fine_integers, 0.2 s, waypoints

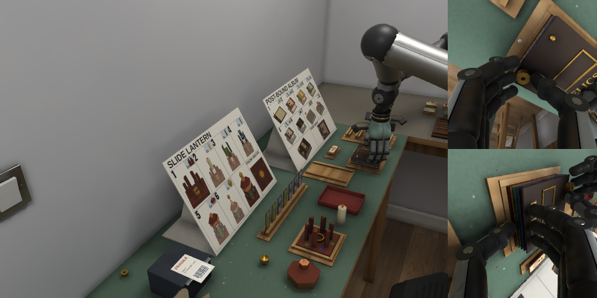R 440 -106 39, 1 70 -71, 0 71 70, 17, tips 0 -18 145, 23 17 146, 0 17 146, -23 17 146. L 412 10 55, 0 0 -100, 48 -88 0, 16, tips 0 19 145, 23 -12 147, 0 -15 147, -23 -12 147. Base. Camera 213 1349 785, 47 -75 -47, -86 -51 -5
44023,-10601,3877,82,29000,11915,1733,0,-1803,14492,2303,1705,14649,0,1700,14637,-2303,1666,14623,41168,957,5541,-30423,-7811,21,1640,0,1896,14533,2303,-1215,14651,0,-1514,14705,-2303,-1208,14657,0,0,0

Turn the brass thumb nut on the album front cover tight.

44036,-10592,3862,81,28999,11918,1779,0,-1836,14502,2303,1652,14665,0,1681,14685,-2303,1679,14618,41188,952,5514,-30425,-7811,27,0,0,-1004,13033,2303,-14,14051,0,-214,14105,-2303,92,14057,2,0,2
